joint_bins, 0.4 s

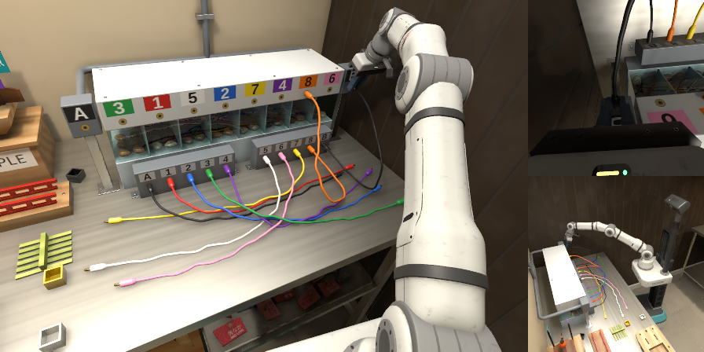R joints 26 56 39 15 67 -39, 793 -305 222, 39 7 -92, -16 99 1, 13. Torso joints 508. Base. Camera -1 259 615, 71 -25 -65, -28 -96 7

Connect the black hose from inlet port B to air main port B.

132 105 168 133 112 118 0 128 128 128 128
